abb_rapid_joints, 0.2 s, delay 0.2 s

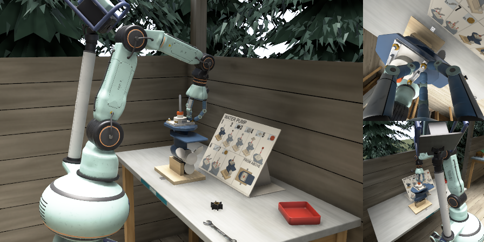R joints -2 1 99 9 76 88, 381 52 1004, -14 15 -98, 2 -99 -15, 19, tips 0 -17 147, 15 9 147, -14 8 147. Torso joints 141. Base. Camera -430 -1376 1313, 46 87 -20, 88 -47 0
MoveAbsJ [-2.1,1.0,99.4,8.8,76.1,87.7], vmax, fine, tool0;
g_MoveTo 18.5;
Set_thumb [0.0,-17.4,146.5];
Set_index [15.2,8.8,146.8];
Set_middle [-14.5,8.4,146.8];
Set_torso [140.5];
Set_base [0.0,0.0,0.0];

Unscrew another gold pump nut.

MoveAbsJ [-2.5,0.8,99.9,8.2,75.4,139.3], vmax, fine, tool0;
g_MoveTo 18.8;
Set_thumb [0.0,-17.2,146.7];
Set_index [15.4,8.8,146.7];
Set_middle [-14.6,8.9,146.4];
Set_base [0.1,0.0,0.0];
